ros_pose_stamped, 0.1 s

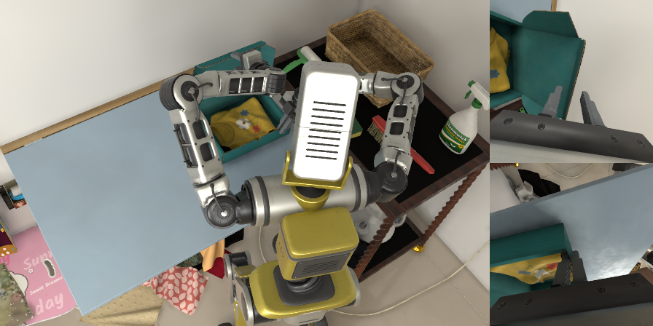R 442 -68 55, -15 44 -88, -94 -33 0, 6. L 527 83 304, 84 29 -45, 43 15 89, 36. Base. Camera -592 379 1460, 54 -17 -82, -21 -98 7
right_pose: {position: {x: 0.4420, y: -0.0676, z: 0.0547}, orientation: {x: -0.791, y: 0.562, z: 0.197, w: 0.139}}
right_gripper: {position: 0.0064}
left_pose: {position: {x: 0.5269, y: 0.0830, z: 0.3039}, orientation: {x: 0.497, y: 0.693, z: 0.425, w: 0.304}}
left_gripper: {position: 0.0359}
base: {forward: 0.0000, left: 0.0000, turn_left: 0.000}

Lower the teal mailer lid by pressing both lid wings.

right_pose: {position: {x: 0.4418, y: -0.0677, z: 0.0549}, orientation: {x: -0.791, y: 0.562, z: 0.196, w: 0.139}}
right_gripper: {position: 0.0204}
left_pose: {position: {x: 0.5270, y: 0.0830, z: 0.3039}, orientation: {x: 0.496, y: 0.693, z: 0.425, w: 0.304}}
base: {forward: 0.0000, left: -0.0001, turn_left: 0.000}
